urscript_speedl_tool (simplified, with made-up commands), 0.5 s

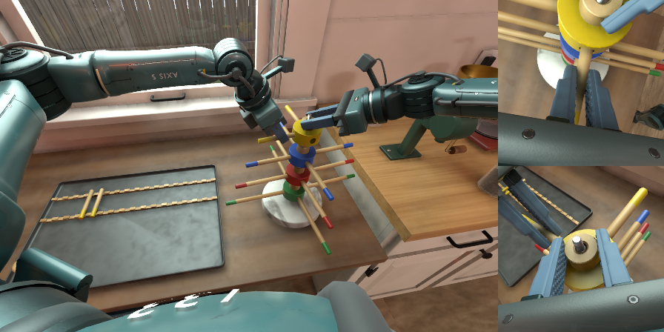R 140 298 449, -77 50 40, 46 0 89, 30. L 77 327 430, 50 85 16, 29 1 -96, 11. Base. Head 21 45. Camera 618, 0 71 71, 100 0 0

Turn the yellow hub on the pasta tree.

right: speedl(in_tool([0.008, 0.010, -0.017, -0.04, 0.02, -0.01]), a=5)
right: rq_move(208)
left: speedl(in_tool([-0.022, -0.001, -0.012, 0.01, -0.07, -0.01]), a=5)
left: rq_move(195)
set_base([0.000, 0.000, -0.002])
set_head([0.00, 0.00])
